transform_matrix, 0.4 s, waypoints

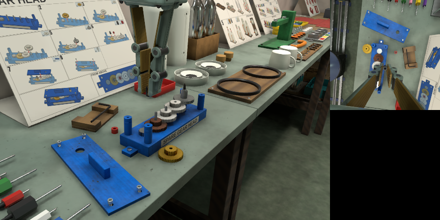R 848 307 111, 0 0 -100, 100 3 0, 14. Base. Camera 464 774 331, 53 -73 -42, -80 -60 4
matrix: -0.027 1.000 -0.004 0.848 1.000 0.027 -0.001 0.307 -0.001 -0.004 -1.000 0.111; gripper: 0.014
base: 0.000 0.000 0.000

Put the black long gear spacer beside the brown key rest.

matrix: -0.025 1.000 0.003 0.944 1.000 0.025 0.000 0.255 0.000 0.003 -1.000 0.096; gripper: 0.009
